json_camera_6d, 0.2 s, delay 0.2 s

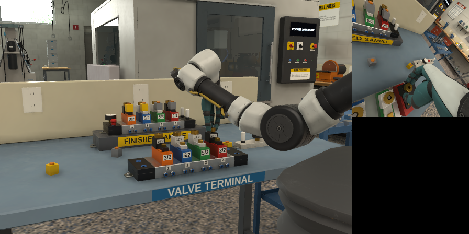R 112 31 1022, 0 99 16, 43 -15 89, 30, tips 15 24 124, 24 69 126, 6 69 126, -10 41 61, -22 40 56. Base. Camera 323, 0 -99 -17
{"arm": {"position": [0.112, 0.031, 1.022], "rotation": [-0.902, -0.074, 0.426, 0.433, -0.147, 0.890], "gripper": 0.030, "thumb": [0.015, 0.024, 0.124], "index": [0.024, 0.069, 0.126], "middle": [0.006, 0.069, 0.126], "ring": [-0.010, 0.041, 0.061], "little": [-0.022, 0.040, 0.056]}, "base": [0.000, 0.000, 0.000]}

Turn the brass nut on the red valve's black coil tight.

{"arm": {"position": [0.114, 0.031, 1.022], "rotation": [-0.916, 0.068, -0.396, -0.402, -0.155, 0.902], "gripper": 0.030, "thumb": [0.015, 0.024, 0.124], "index": [0.024, 0.070, 0.126], "middle": [0.007, 0.069, 0.126], "ring": [-0.010, 0.040, 0.065], "little": [-0.021, 0.040, 0.060]}, "base": [0.000, 0.000, 0.000]}
